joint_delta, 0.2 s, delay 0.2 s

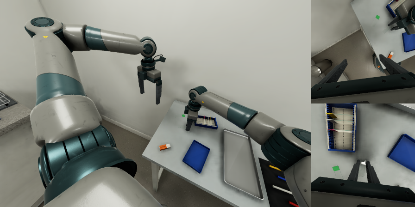R joints 83 -17 -93 62 -95 86 -40, 566 242 11, 0 0 -100, -87 -49 0, 25. L joints -14 113 18 122 111 -81 37, 432 457 209, 0 0 -100, 0 -100 0, 128. Torso joints 683. Base. Camera 113 66 568, 53 56 -63, 73 -68 0

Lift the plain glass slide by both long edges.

R502501501503501502501497 L500498500499502501499500 B500500500
